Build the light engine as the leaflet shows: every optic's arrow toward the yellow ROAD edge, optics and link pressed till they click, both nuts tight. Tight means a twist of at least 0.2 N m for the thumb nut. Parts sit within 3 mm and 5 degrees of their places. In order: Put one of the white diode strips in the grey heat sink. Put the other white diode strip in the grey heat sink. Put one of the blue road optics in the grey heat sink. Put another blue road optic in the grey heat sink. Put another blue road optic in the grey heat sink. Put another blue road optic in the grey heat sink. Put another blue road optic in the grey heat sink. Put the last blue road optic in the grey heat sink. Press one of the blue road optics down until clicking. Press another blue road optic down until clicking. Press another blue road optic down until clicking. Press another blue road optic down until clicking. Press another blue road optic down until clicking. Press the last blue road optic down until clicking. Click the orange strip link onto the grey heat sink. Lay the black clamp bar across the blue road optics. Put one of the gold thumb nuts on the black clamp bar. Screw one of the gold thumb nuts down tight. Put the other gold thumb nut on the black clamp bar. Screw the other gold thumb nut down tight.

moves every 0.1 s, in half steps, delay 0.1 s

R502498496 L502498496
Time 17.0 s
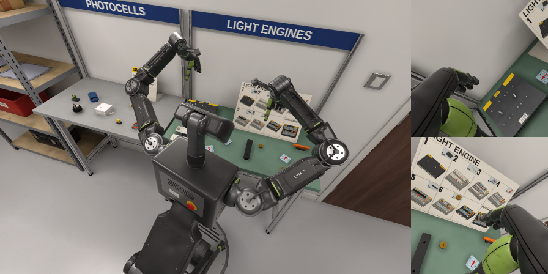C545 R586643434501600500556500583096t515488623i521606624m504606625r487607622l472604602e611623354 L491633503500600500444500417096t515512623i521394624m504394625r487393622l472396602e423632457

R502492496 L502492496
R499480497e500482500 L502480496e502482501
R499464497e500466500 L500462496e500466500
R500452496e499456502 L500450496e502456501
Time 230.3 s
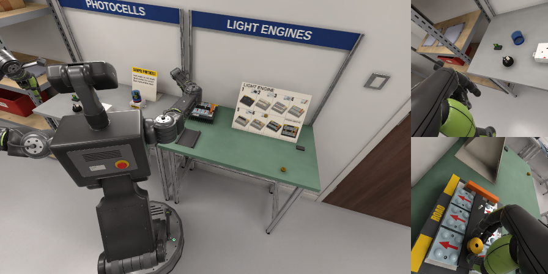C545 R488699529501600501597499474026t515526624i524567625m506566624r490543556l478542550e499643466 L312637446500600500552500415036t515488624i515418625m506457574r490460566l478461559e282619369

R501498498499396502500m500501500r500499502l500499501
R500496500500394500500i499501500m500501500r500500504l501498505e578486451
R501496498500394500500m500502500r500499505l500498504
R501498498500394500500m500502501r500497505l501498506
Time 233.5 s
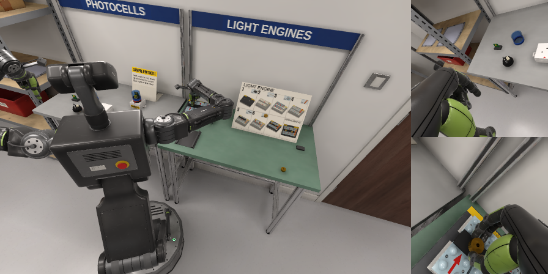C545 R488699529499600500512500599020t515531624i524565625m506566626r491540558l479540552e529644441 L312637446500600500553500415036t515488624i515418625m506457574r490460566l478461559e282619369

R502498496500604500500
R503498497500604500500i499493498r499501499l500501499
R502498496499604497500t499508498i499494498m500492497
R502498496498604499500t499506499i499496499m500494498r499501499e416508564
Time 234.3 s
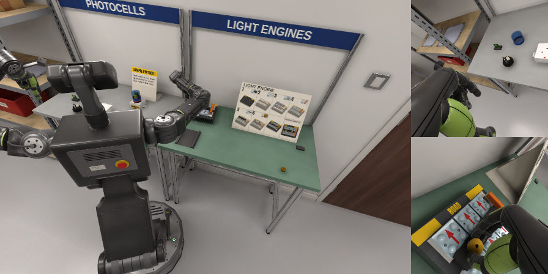C545 R488699529499600500598501480020t516529624i524564625m507563625r490542556l478542551e495647467 L312637446500600500552500415036t515488624i515418625m506457574r490460566l478461559e282619369

R502498496501548498500t499513496i499495498m499495497
hold
hold
Rm500495498
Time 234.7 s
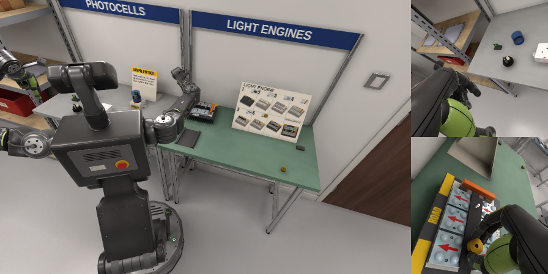C545 R488699529501600500587500451020t516529624i524564625m506563625r490543556l478542551e489645469 L312637446500600500552500415036t515488624i515418625m506457574r490460566l478461559e282619369

R502500494500500500500t499508498i499497499m500497499
R502500494500506500500t500502500i500499500m500499500
R502500496500498500500t500499500i500502500m500502500
R502500496500458500500t500497500i500504500m500504500e538486488
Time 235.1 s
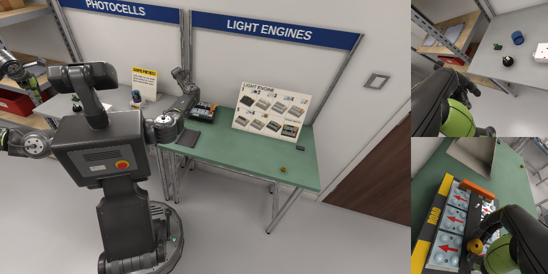C545 R488699529501600501586500449021t516528624i524564625m506563624r490543556l478542551e489646470 L312637446500600500552500415036t515488624i515418625m506457574r490460566l478461559e282619369

R503498497500422500500
R503498497499404502500
R501498498499396502500i500499500
R500496500500394500500i500500501m500502500r500498503l500499503
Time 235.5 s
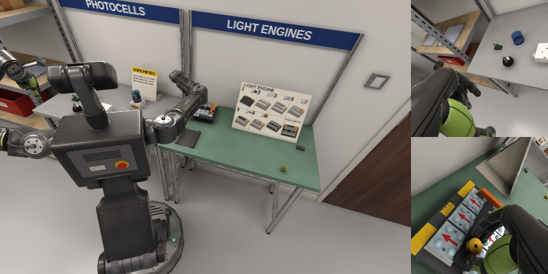C545 R488699529500600500600500495027t516525624i524568625m506566624r490543556l478542551e502643465 L312637446500600500552500415036t515488624i515418625m506457574r490460566l478461559e282619369

R500496500500394500500i500501501m500502501r500497504e578488444
R501496498500394500500m500502501r500499505l501498506
R501496498500394500500t499499500i500501500r500499503
R502498496500394500500i500501500r500500502l500500503
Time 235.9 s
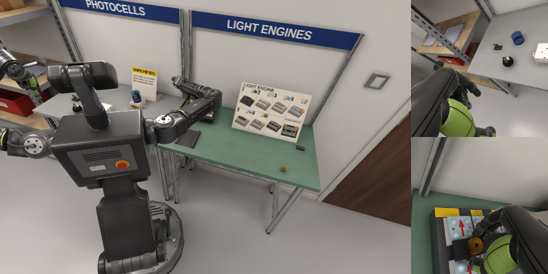C545 R488699529501600500566500575029t516525624i524568626m506569625r490541561l479540555e522641449 L312637446500600500552500415036t515488624i515418625m506457574r490460566l478461559e282618369

R502498496501396503500r500500502l500500502
R503498499501408503500r500500502l500500502e536494457
R502496501501418503500r500500502
R500496500501424503500r500500502
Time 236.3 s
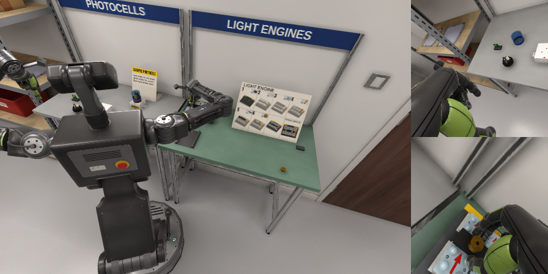C545 R489699528501600500505500600030t515524624i524570626m506569625r490541563l478540558e529640441 L313637446500600500552500415036t515488624i515418625m506457574r490460566l478461559e282618369

R502496501502428501500r500500502
R502496501500430500500
R502496501500430500500
R502496501500426500500
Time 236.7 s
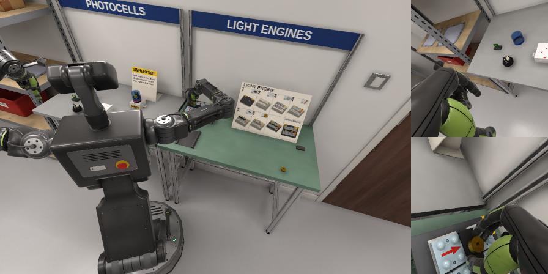C545 R489699528501600500451501587030t515524624i524569626m506569625r490540565l478539559e530641440 L312637446500600500552500415036t515488624i515418625m506457574r490460566l478461559e282618369

R500496500502422501500
R498498499502418501500t500505500i500494500m500495500r500500501l500500501e456534547
R499500497500414500500
R499502497498420499500i500494500m500495500
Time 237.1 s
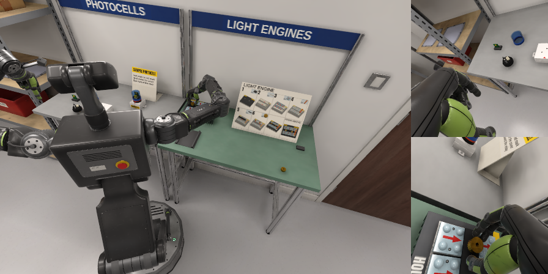C545 R489699529500600501411500546029t515525624i524568626m506568625r490540566l478539559e524646447 L312636446500600500552500415036t515488624i515418625m506457574r490460566l478461559e282618369

R499498497501456498500t500504500i500499499m500500499
R502496496501502498500t500502499i500497499m500498499
R504496495501550498500t501509498i499496499m500496499r500500498l501500498
R502498494500582500500t501513496i499492498m500492497r500500497e567488440
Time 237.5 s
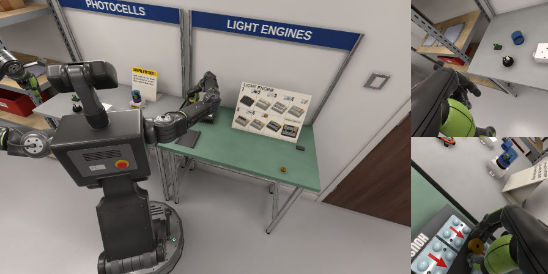C545 R489699529500600501401500516023t515528625i524565625m506566625r490540566l478539560e516648455 L312637447500600500552500415036t515488624i515418625m506457574r490460566l478461559e282618369

R502498496501588503500t502513496i499492498l501500497
R502498496501584503500m500492497r500500497
R502496496500580500500t502511497r500500497l501500497
R502496496500576500500i498492498
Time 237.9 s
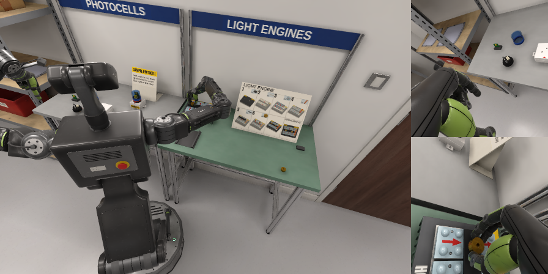C545 R488699529500600500428500570020t515530624i524564626m506565625r490540563l479539557e528645442 L312636446500600500553500415036t515488624i515418625m506457574r490460566l478461559e282619369

R500496496502572501500m500491497r500500497l500500498
R500498496502572501500l500500498
R500498496500576500500
R502496496500582500500r500501497l500501498
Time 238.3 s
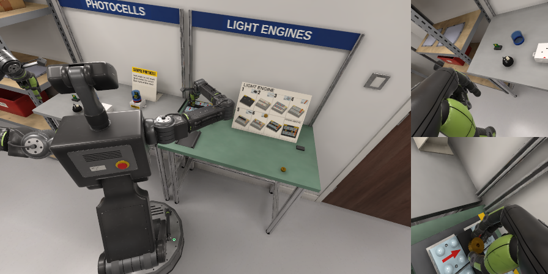C545 R488699529500600500483500598020t515531624i524565626m506565625r490540560l479540554e530643439 L312637446500600500552500415036t515488624i515418625m506457574r490460566l478461559e282619369

R502498496500590500500
R501498498501598498500
R501496498499604497500i498491497r499501499l500501499
R502496496500606500500e434506568
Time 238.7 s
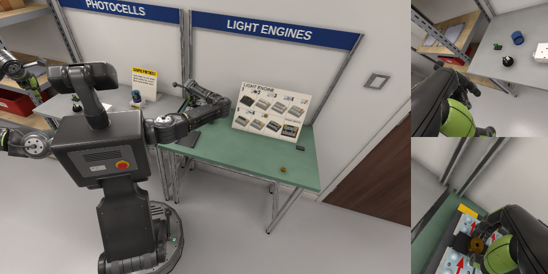C545 R488699529500600500549500587020t516530624i524565626m506564625r490541557l479541552e523645449 L312637446500600500553500415036t515488624i515418625m506457574r490460566l478461559e282619369

R502498496500604500500
R502498496499602497500m500494498r500501499l500501499
R500498496499604497500e417508556
R502498496500604500500
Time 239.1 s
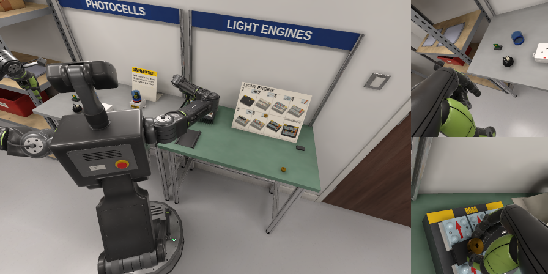C545 R488699529500600501596500526020t517529624i524564625m506563625r490542556l478542551e507647461 L312637446500600500552500415036t515488624i515418625m506457574r490460566l478461559e282619369

R502498496500600500500
R502500494498596499500t499513496i499493498r500501500e408488541
R502498494498564499500
R502496496501526498500
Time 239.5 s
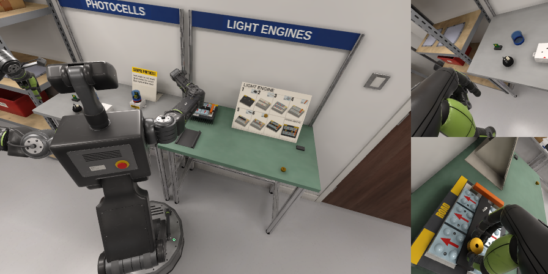C545 R488699529500600500590500456020t517529624i524564625m507563625r490543556l478542551e490646469 L312636446500600500552500415036t515488624i515418625m506457574r490460566l478461559e282618369

R502498494
hold
Rt499512497i499494499m500496498
R502498496500502500500t499505499i500498500m500499500
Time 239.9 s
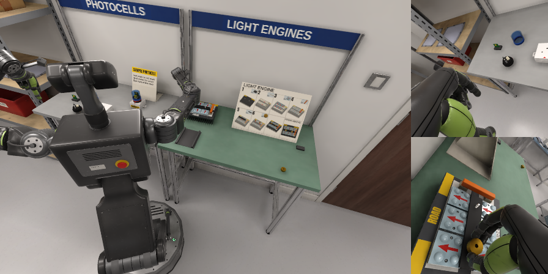C545 R488699529501600501587500450020t516528624i524563625m507563625r490543556l478542551e489646469 L312637446500600500552500415036t515488624i515418625m506457574r490460566l478461559e282618369

R502498496500506500500t500499500i500501500m500501500e490494502
R502498496500476500500t500498500i500503500m500503500e523488492
R502498496500434500500t500497500i500504500m500504500
R503498497499408502500
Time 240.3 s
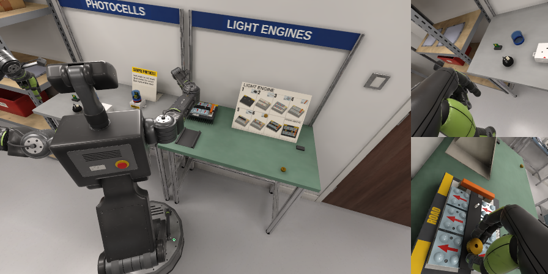C545 R488700529501600500592499461024t516526624i524566626m507565625r490543556l478542551e495644467 L312637446500600500552500415036t515488624i515418625m506457574r490460566l478461559e282619369

R503496499499398502500
R503498499500394500500t499500500i500501500m500502500r500500503l500500502e584482451
R500498500500394500500t499500500m500502500r500500504l501498505
R501498498500394500500i499501500r500496505l501496505
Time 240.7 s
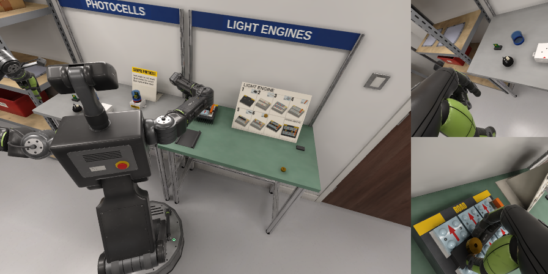C545 R489699529500600500593500536029t516525624i524568626m507568625r490543557l478542552e513641457 L312636446500600500552500415036t515488624i515418625m506457574r490460566l478461559e282618369

R501498498500394500500r500498506l501498505
R502498496500394500500r500500503l500500503e564494436
R502498496501396503500r500501503l500500503
R501496498501402503500r500500502
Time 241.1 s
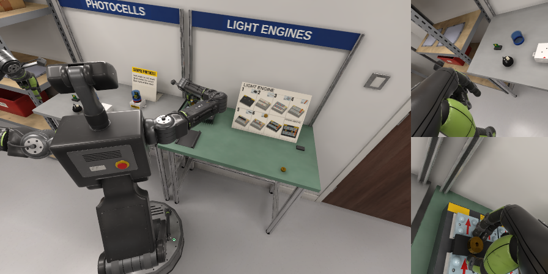C545 R488700528501600500547500588030t515525624i523569626m507569625r490541563l479539557e524641447 L312637446500600500552500415036t515488624i515418625m506457574r490460566l478461559e282619369

R502496501502414501500r500499502
R502498501501422503500
R503498499499426502500
R502496501502430501500
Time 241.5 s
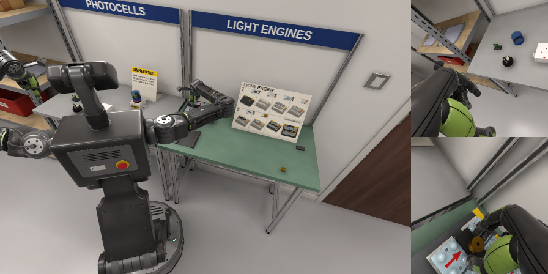C545 R488700528501600500482500598030t515525624i523570626m507569625r490541565l478539559e531641439 L312637446500600500552500415036t515488624i515418625m506457574r490460566l478461559e282618369

R500496500502430501500
R502496501500428500500
R502496501500424500500
R498498499500420500500t500505500i500494500m500495500r500500501e461526546
